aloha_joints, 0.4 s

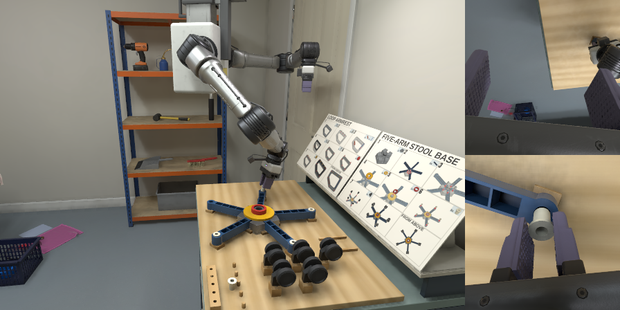R joints 49 28 -103 96 60 -78 48, 316 -124 909, -25 -15 -96, -50 87 0, 22. L joints 83 36 -77 112 89 -100 75, 470 130 1312, 0 0 -100, 0 -100 0, 94. Torso joints 599. Base. Camera 403 -1315 1406, -19 94 -29, 98 20 1
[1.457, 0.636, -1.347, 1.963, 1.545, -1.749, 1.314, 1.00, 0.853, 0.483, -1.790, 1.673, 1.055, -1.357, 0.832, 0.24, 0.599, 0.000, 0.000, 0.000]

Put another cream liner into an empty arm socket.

[1.457, 0.636, -1.347, 1.963, 1.545, -1.749, 1.314, 1.00, 0.813, 0.574, -1.819, 1.814, 0.761, -1.199, 0.969, 0.01, 0.599, 0.000, 0.000, 0.000]
